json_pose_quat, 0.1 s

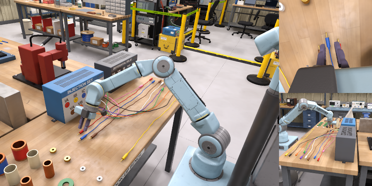R 615 242 940, 2 50 -87, 100 -2 1, 22. Camera 37 811 1596, 40 -77 -50, -87 -49 6
{"arm": {"position": [0.615, 0.242, 0.940], "rotation": [0.176, -0.688, -0.678, -0.188], "gripper": 0.022}}

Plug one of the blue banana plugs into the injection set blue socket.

{"arm": {"position": [0.613, 0.244, 0.927], "rotation": [0.177, -0.687, -0.679, -0.189]}}
